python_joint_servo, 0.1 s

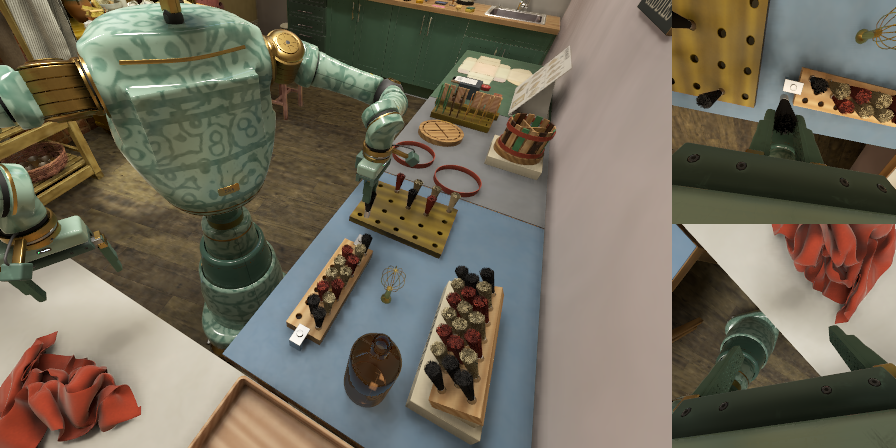R joints 118 83 -120 135 -123 101 -159, 312 -341 207, 1 0 -100, 0 -100 0, 110. L joints 59 59 -53 119 124 -130 126, 398 292 195, 0 1 -100, 44 -90 -1, 24. Torso joints 413. Base. Camera 827 -158 710, -54 44 -72, 57 82 6
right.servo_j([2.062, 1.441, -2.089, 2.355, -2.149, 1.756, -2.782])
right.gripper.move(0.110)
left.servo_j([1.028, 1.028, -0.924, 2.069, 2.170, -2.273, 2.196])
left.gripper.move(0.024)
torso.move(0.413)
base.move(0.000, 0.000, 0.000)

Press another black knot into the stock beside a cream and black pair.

right.servo_j([2.058, 1.440, -2.091, 2.354, -2.149, 1.749, -2.779])
left.servo_j([1.057, 0.866, -0.984, 1.998, 2.119, -2.302, 2.285])
left.gripper.move(0.000)
torso.move(0.414)
